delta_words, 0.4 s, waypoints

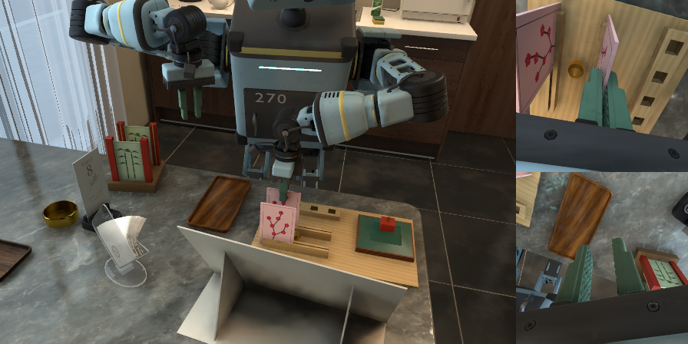R -150 431 946, 0 100 1, -92 0 -40, 22. L 86 654 924, 0 100 0, 24 0 97, 3. Base. Camera 783, 1 53 85, 100 -3 0

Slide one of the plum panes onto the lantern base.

R right 7 down 6 near 2 ccw 2 L up 10 close 3 B500500500
